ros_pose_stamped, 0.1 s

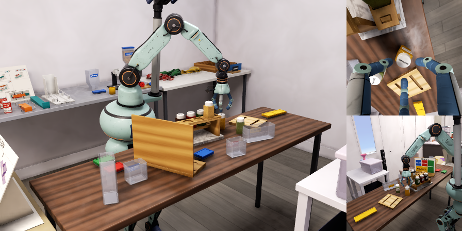R 319 391 928, 0 1 -100, -60 80 0, 57, tips 0 -36 146, 32 18 146, -32 18 146. Base. Camera 1535 -922 1470, -75 59 -31, 62 78 -2
pose: {position: {x: 0.3195, y: 0.3909, z: 0.9275}, orientation: {x: -0.316, y: 0.949, z: 0.003, w: 0.003}}
gripper: {position: 0.0566}
thumb: {thumb_x: 0.0000, thumb_y: -0.0360, thumb_z: 0.1460}
index: {index_x: 0.0315, index_y: 0.0182, index_z: 0.1464}
middle: {middle_x: -0.0316, middle_y: 0.0183, middle_z: 0.1465}
base: {forward: 0.0000, left: 0.0000, turn_left: 0.000}

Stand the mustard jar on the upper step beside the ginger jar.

pose: {position: {x: 0.3203, y: 0.3903, z: 0.9215}, orientation: {x: -0.316, y: 0.949, z: 0.003, w: 0.003}}
gripper: {position: 0.0567}
thumb: {thumb_x: 0.0000, thumb_y: -0.0361, thumb_z: 0.1460}
index: {index_x: 0.0316, index_y: 0.0183, index_z: 0.1464}
middle: {middle_x: -0.0316, middle_y: 0.0184, middle_z: 0.1464}
